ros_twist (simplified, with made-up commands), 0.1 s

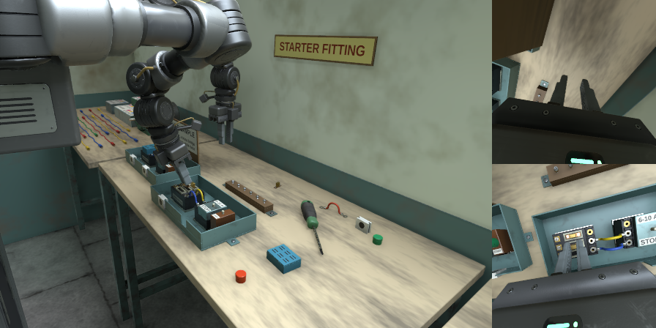R 375 80 899, 35 5 -94, 14 -99 0, 11. L 576 252 937, 0 1 -100, 93 36 1, 26. Camera 125 -730 1272, 44 82 -36, 88 -47 2

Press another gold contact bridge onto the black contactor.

right_twist: {linear: {x: 0.005, y: -0.003, z: -0.038}, angular: {x: 0.01, y: 0.04, z: 0.00}}
right_gripper: {position: 0.000}
left_twist: {linear: {x: 0.000, y: 0.000, z: 0.000}, angular: {x: 0.00, y: 0.00, z: 0.00}}
left_gripper: {position: 0.026}
